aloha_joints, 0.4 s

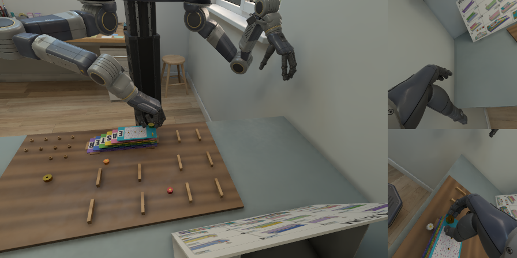R joints 59 85 -100 102 106 -51 -41, 434 -145 871, 0 -1 -100, 25 97 -1, 26, tips 15 27 124, 23 67 125, 7 67 126, -10 40 66, -21 39 59. L joints 48 58 -30 106 38 -111 13, 494 336 1032, 4 1 -100, -99 -10 -4, 96, tips 15 12 123, 21 -106 124, 4 -106 125, -13 -107 122, -28 -104 102. Torso joints 524. Base. Camera 1000 -305 1311, -67 41 -62, 46 88 8
[0.842, 1.019, -0.521, 1.849, 0.660, -1.942, 0.232, 1.00, 0.015, 0.012, 0.123, 0.021, -0.106, 0.124, 0.004, -0.106, 0.125, -0.013, -0.107, 0.122, -0.028, -0.104, 0.102, 1.032, 1.480, -1.741, 1.779, 1.852, -0.897, -0.724, 0.27, 0.015, 0.027, 0.124, 0.023, 0.067, 0.125, 0.007, 0.067, 0.126, -0.010, 0.040, 0.066, -0.021, 0.039, 0.059, 0.524, 0.000, 0.000, 0.000]

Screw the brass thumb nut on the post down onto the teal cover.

[0.842, 1.018, -0.522, 1.852, 0.660, -1.941, 0.232, 1.00, 0.015, 0.012, 0.123, 0.021, -0.106, 0.124, 0.004, -0.106, 0.125, -0.013, -0.107, 0.122, -0.028, -0.104, 0.102, 0.874, 1.405, -1.635, 1.530, 2.027, -1.283, -1.305, 0.17, 0.015, 0.032, 0.124, 0.023, 0.062, 0.125, 0.007, 0.061, 0.126, -0.010, 0.040, 0.065, -0.021, 0.039, 0.060, 0.526, 0.000, 0.000, 0.000]
